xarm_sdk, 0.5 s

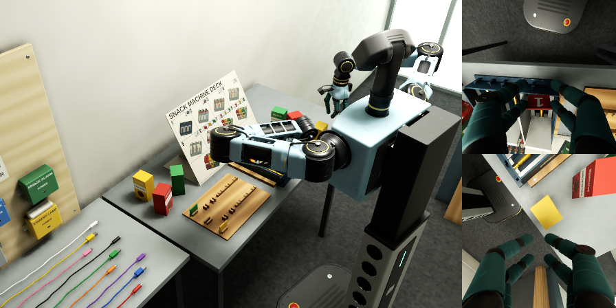R 362 -271 965, 0 0 -100, 92 -39 0, 16, tips 18 -16 131, 19 16 131, -19 16 131, -19 -16 131. L 300 35 881, 20 -10 -97, -18 97 -14, 33, tips 19 25 131, 19 -24 131, -19 -26 131, -19 26 131. Base. Camera -464 1039 1948, 58 -52 -63, -67 -75 1
right.set_servo_cartesian([361.6, -270.5, 964.8, -179.9, -0.1, 67.0])
right.set_gripper_position(122)
right.move_thumb(18.5, -15.9, 130.8)
right.move_index(18.6, 16.3, 130.7)
right.move_middle(-18.6, 15.9, 130.9)
right.move_ring(-18.6, -16.0, 131.3)
left.set_servo_cartesian([299.9, 34.8, 880.5, -171.8, 10.3, -167.8])
left.set_gripper_position(250)
left.move_thumb(18.5, 24.7, 131.2)
left.move_index(18.6, -24.3, 130.8)
left.move_middle(-18.6, -25.5, 131.1)
left.move_ring(-18.6, 25.7, 131.4)
base.move(0.0, 0.0, 0.0)

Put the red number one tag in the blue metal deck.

right.set_servo_cartesian([361.6, -270.7, 964.8, -179.9, 0.0, 67.0])
right.set_gripper_position(123)
right.move_thumb(18.5, -16.5, 130.8)
right.move_index(18.6, 16.4, 130.6)
right.move_ring(-18.6, -17.0, 131.3)
left.set_servo_cartesian([303.9, 36.8, 861.4, -171.8, 10.9, -167.8])
left.set_gripper_position(253)
left.move_thumb(18.5, 24.9, 131.2)
left.move_index(18.6, -24.7, 130.9)
left.move_middle(-18.6, -12.2, 127.2)
left.move_ring(-18.6, 12.5, 128.3)
base.move(0.1, 0.0, 0.0)
